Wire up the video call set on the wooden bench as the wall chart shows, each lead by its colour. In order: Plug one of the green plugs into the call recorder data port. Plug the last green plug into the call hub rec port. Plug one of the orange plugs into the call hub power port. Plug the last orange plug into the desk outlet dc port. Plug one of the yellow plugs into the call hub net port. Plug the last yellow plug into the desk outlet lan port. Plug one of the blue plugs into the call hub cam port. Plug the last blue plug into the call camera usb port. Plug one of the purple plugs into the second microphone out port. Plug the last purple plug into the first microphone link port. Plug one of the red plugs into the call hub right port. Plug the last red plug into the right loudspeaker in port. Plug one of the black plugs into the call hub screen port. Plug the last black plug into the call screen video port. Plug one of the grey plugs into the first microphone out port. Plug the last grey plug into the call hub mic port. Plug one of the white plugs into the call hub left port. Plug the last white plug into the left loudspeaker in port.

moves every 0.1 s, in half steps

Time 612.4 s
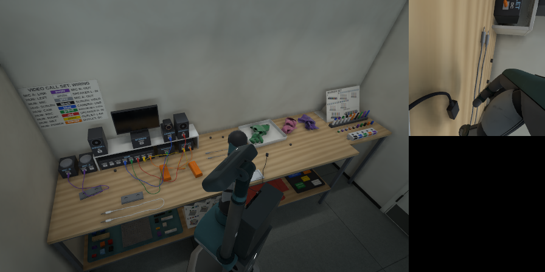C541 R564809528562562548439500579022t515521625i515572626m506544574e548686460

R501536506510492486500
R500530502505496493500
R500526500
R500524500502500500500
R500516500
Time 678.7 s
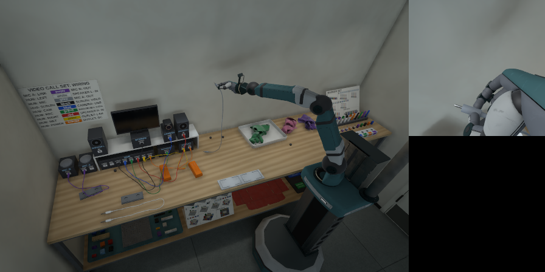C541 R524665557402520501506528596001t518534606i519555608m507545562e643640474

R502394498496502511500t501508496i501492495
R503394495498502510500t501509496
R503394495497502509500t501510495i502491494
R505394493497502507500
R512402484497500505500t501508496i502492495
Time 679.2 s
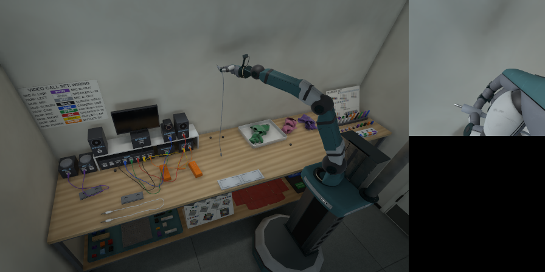C541 R525634556401511502506532595001t518534606i519555608m507545562e644639473

R518412473497500505500t501509495i502491494
R523432466496498503500
R523454462496498499500t501506497i501493496
R522470460t501504499i501496498
R526476458497498496500
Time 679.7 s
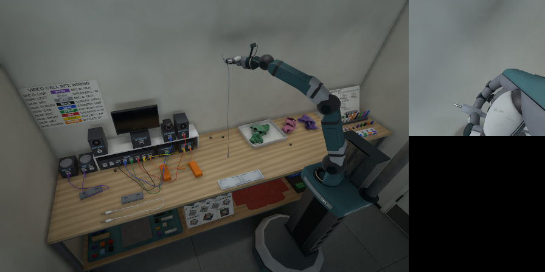C541 R531620547401511501505535594001t518534607i520555608m507545562e648636469

R528482455497496496500t501504498
R529488453495496495500
R527490451495496495500
R527490451497496494500t501505497i500495497
R527490453497496494500t501504498
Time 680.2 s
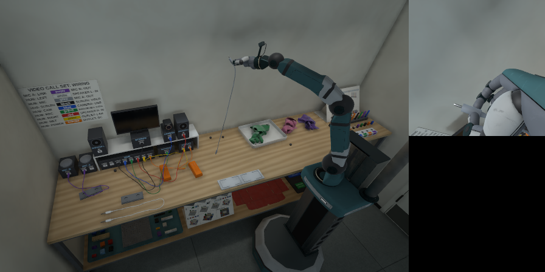C541 R538617535401515498503538593001t518534606i519555608m507545562e658631461

R529490453497496494500
R529492451497496494500
R527492451497496494500t500505498
R527492453497496494500
R524492458497496494500
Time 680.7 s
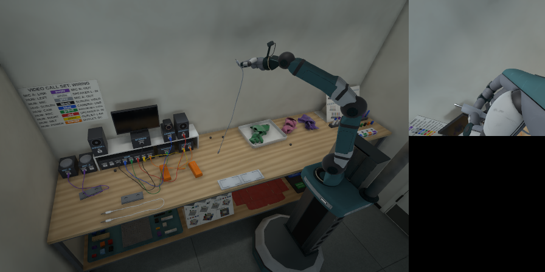C541 R546615523402519493501540592001t518534606i519555608m507545562e667629454

R514496474i501494497
R504498489t501504498i501496498
hold
hold
hold
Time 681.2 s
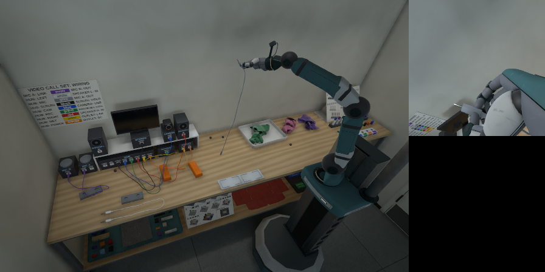C541 R548614520402520492501541591001t518534606i519556608m507545562e669628452

hold
hold
hold
hold
hold
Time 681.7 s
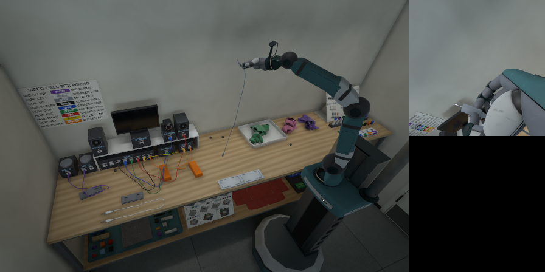C541 R548614520402520492501541591001t518534606i519556608m507545562e669628452

hold
hold
hold
hold
hold
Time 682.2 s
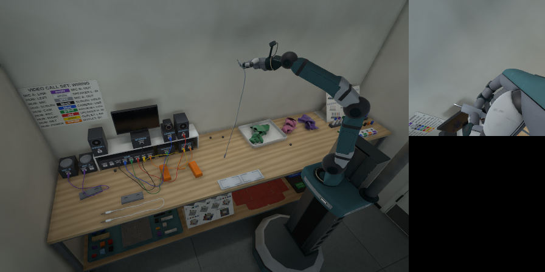C541 R548614520402520492501541591001t518534606i519556608m507545562e669628452

hold
hold
hold
hold
hold
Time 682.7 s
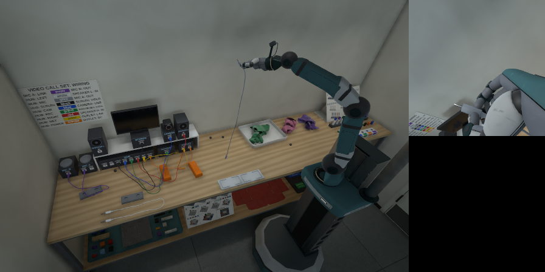C541 R548614520402520492501541591001t518534606i519556608m507545562e669628452

hold
hold
hold
hold
hold
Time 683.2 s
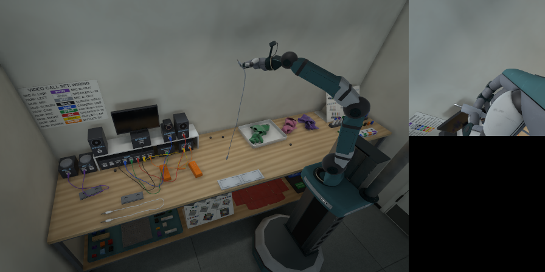C541 R548614520402520492501541591001t518534606i519556608m507545562e669628452

hold
hold
hold
hold
hold
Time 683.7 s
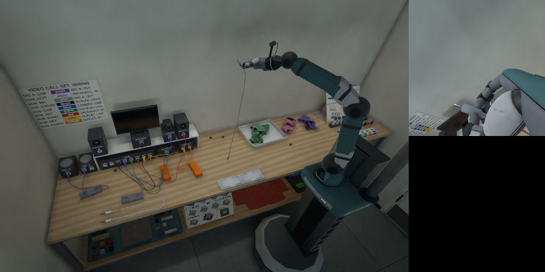C541 R548614520402520492501541591001t518534606i519556608m507545562e669628452

hold
hold
hold
hold
hold
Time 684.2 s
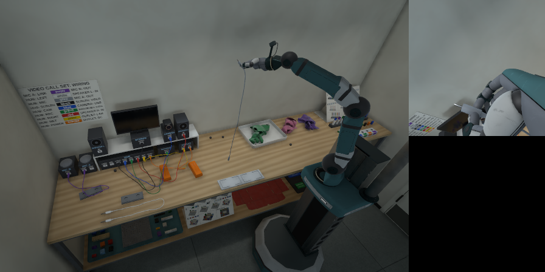C541 R548614520402520492501541591001t518534606i519556608m507545562e669628452

hold
hold
hold
hold
hold
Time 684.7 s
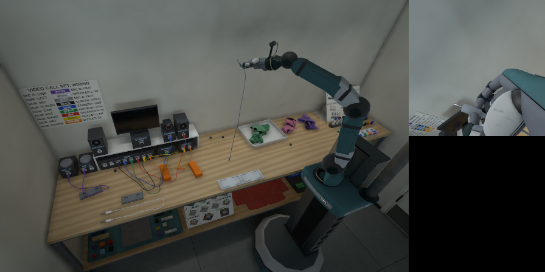C541 R548614520402520492501541591001t518534606i519556608m507545562e669628452

hold
hold
hold
hold
hold
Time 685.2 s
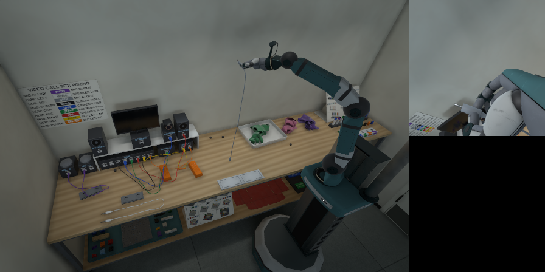C541 R548614520402520492501541591001t518534606i519556608m507545562e669628452

hold
hold
hold
hold
hold
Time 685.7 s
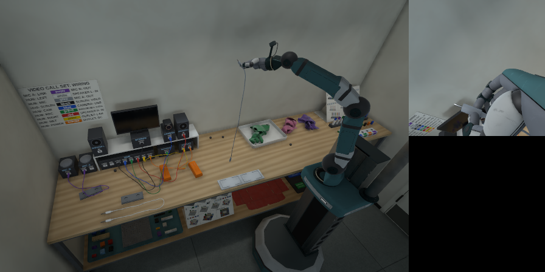C541 R548614520402520492501541591001t518534606i519556608m507545562e669628452

hold
hold
hold
hold
hold
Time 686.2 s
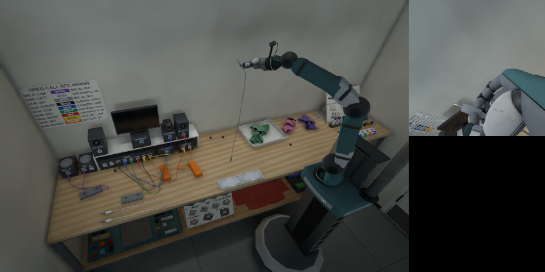C541 R548614520402520492501541591001t518534606i519556608m507545562e669628452

hold
hold
hold
hold
hold
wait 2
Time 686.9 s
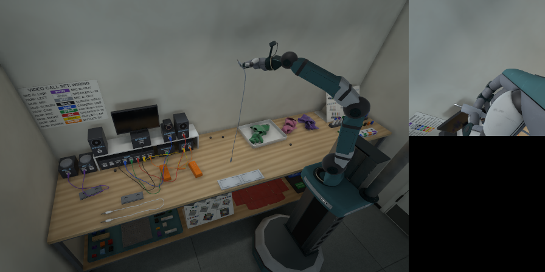C541 R548614520402520492501541591001t518534606i519556608m507545562e669628452

hold
B500500498
B500500497
hold
B502500499
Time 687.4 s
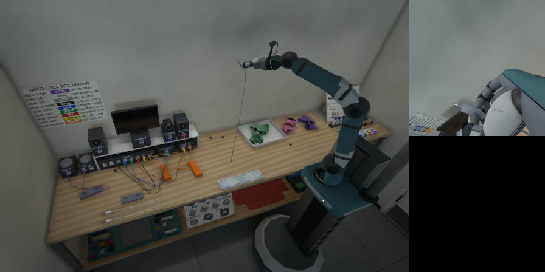C541 R548614521402520493501541591001t518534606i519556608m507545562e669628452

B506500499
R498500498 B511500500
B515500500
B520500500
B524500500
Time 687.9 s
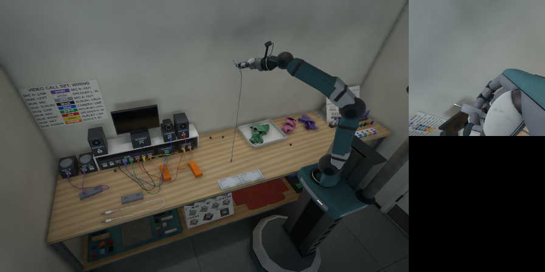C541 R541614518402520493501541591001t518534606i519556608m507545562e663628450

B529500500
B533500500
B538500500
B542500500
B546500500
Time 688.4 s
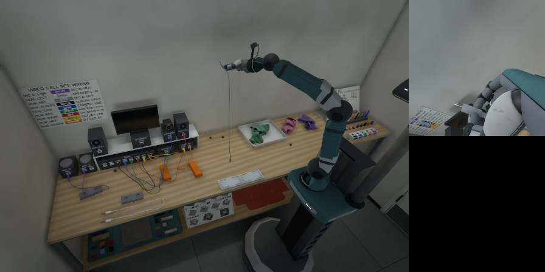C541 R523614512402520493501541591001t518534606i519556608m507545562e646628444

B549500500
B553500500
B556500500
B560500500
B562500500
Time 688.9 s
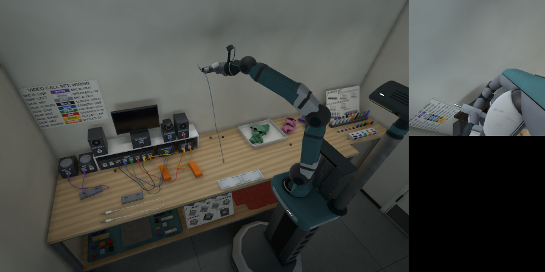C541 R495614501402520493501541591001t518534606i519556608m507545562e619628434

B565500499
B567500499
B570500500
B572500500
B574500500
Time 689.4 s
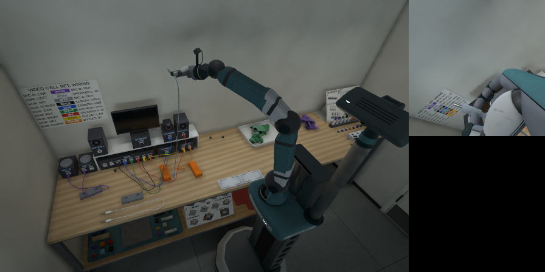C541 R464614491402520493502541591001t518534606i519556608m507545562e585628422

B574500500
B576500500
B577500499
B578500499
B577500500
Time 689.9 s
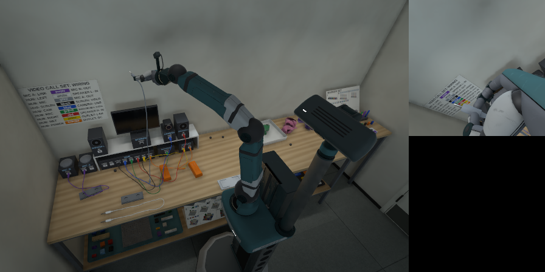C541 R426614477402520493502541591001t518534606i519556608m507545562e547628409

B577500500
B576500500
B576500499
B576500500
B575500500
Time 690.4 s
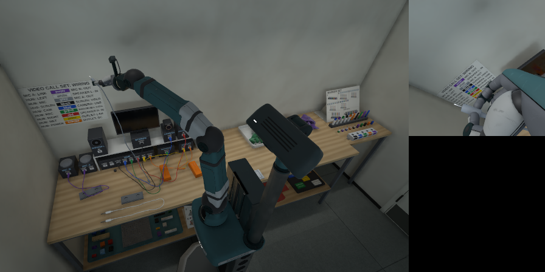C541 R384614462402520493502541591001t518534606i519556608m507545562e508628395

B572500500
B571500499
B569500499
B567500500
B565500500
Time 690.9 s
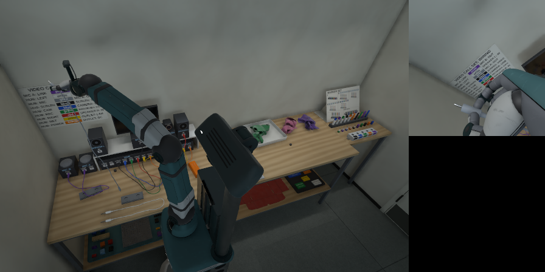C541 R349614450402520493502541591001t518534606i519556608m507545562e473628382

B561500500
B558500500
B555500500
B551500500
B548500500
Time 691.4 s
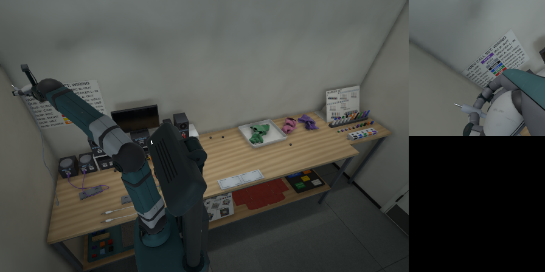C541 R321614440402520493502541591001t518534606i519556608m507545562e444628372

B545500500
B541500499
B536500499
B532500500
B528500500
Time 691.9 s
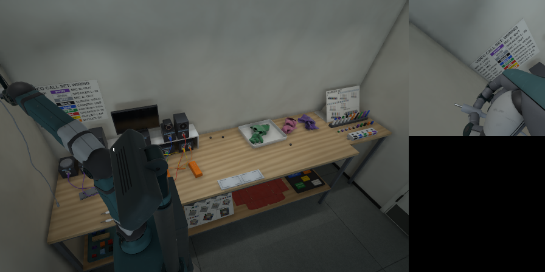C541 R304614434402520493502541591001t518534606i519556608m507545562e425628365

B523500500
B518500500
B514500500
B509500500
hold
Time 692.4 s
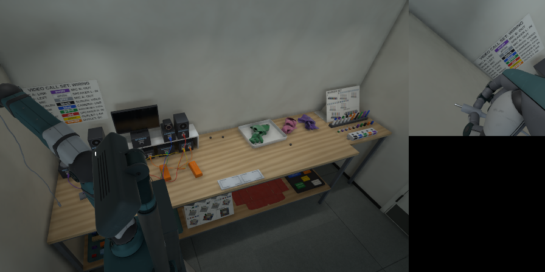C541 R295614431402520493502541591001t518534606i519556608m507545562e416628362

hold
hold
hold
hold
R500500500500500500500
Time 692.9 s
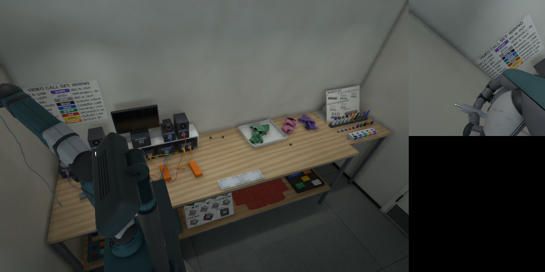C541 R295614431402520493502541591001t518534606i519556608m507545562e416628362

hold
hold
hold
hold
hold
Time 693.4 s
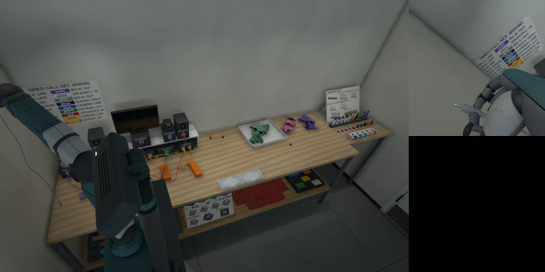C541 R296614431402520493502541591001t518534606i519556608m507545562e416628362

hold
hold
hold
hold
hold
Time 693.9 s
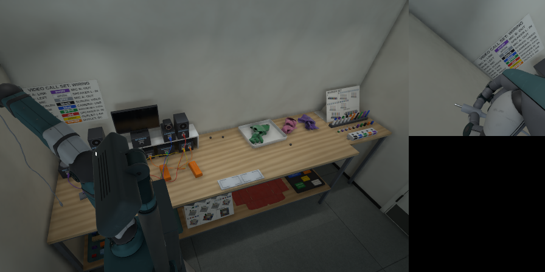C541 R296614431402520493502541591001t518534606i519556608m507545562e416628362

hold
hold
hold
hold
hold
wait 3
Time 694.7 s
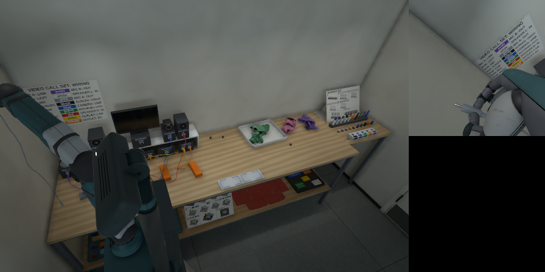C541 R296614431402520493502541591001t518534606i519556608m507545562e416628362

hold
hold
hold
hold
hold
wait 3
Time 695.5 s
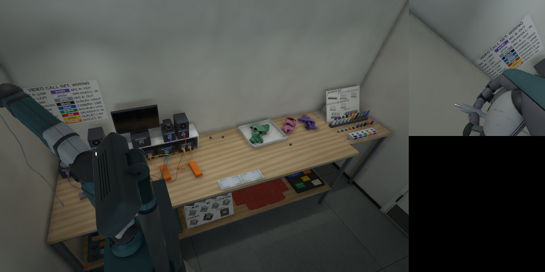C541 R296614431402520493502541591001t518534606i519556608m507545562e416628362

hold
hold
hold
hold
hold
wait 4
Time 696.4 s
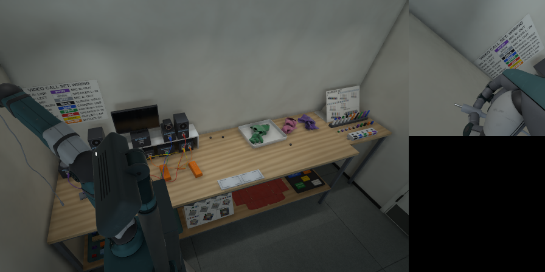C541 R296614431402520493502541591001t518534606i519556608m507545562e416628362

R512522502495502491500
R527546506487504480500
R536558509482506474500
R538562510482506474500t502505498i501494496
R540564510482506474500i501493496
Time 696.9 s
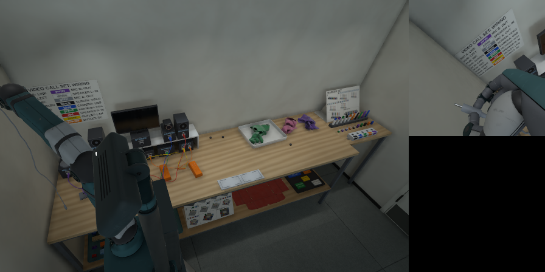C541 R301624432406533494511548587001t518534606i519556608m507545562e417628362

R542562510482506472500t501507497i501492495
R544560511480508473500t501508496
R547560515480508475500t501509496i502491495
R553562518480510475500
R562564519480510475500t501510496i502490494
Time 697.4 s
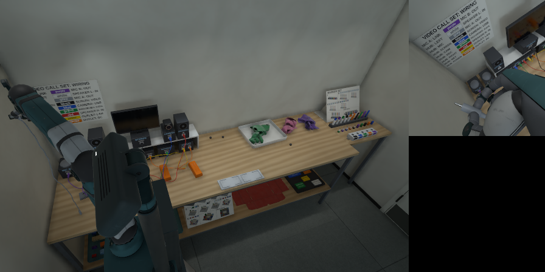C541 R313642435415552493529558576001t519534606i520555608m507545562e417628363

R568566520478512473500
R572566523478514475500
R570562524478514477500
R566554522481514481500
R568558524481514481500
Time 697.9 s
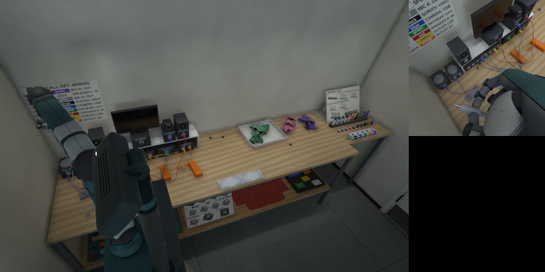C541 R332660440428568490552563558001t519534607i522555608m507545562e418628364

R571566528481516483500
R571572530481518485500
R569576530484520488500
R567580530486520490500
R566584532489520494500
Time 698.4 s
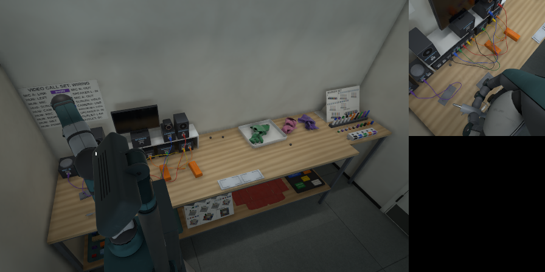C541 R350680447435575491567563538001t519534607i522555608m507545562e418628366

R562590533491522495500
R560592533496524499500
R556594534498522500500t502511494i499489493
R553594532500522500500
R548596535500522502500
